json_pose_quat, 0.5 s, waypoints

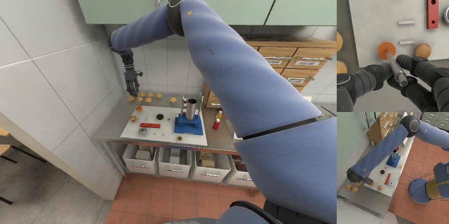R 912 43 194, -14 -1 -99, -88 47 12, 0, tips 0 -11 176, 15 13 178, -15 2 175. Base. Head -14 40. Camera 142 -21 632, 74 -18 -65, -24 -97 0
{"arm": {"position": [0.912, 0.043, 0.194], "rotation": [0.065, 0.516, -0.853, -0.031], "gripper": 0.000, "thumb": [0.000, -0.011, 0.176], "index": [0.015, 0.013, 0.178], "middle": [-0.015, 0.002, 0.175]}, "base": [0.000, 0.000, 0.000], "head": [-0.244, 0.698]}

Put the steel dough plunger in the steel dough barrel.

{"arm": {"position": [0.758, -0.064, 0.255], "thumb": [0.000, 0.001, 0.170], "index": [0.015, 0.000, 0.172], "middle": [-0.015, -0.001, 0.174]}, "base": [0.000, 0.000, 0.001]}
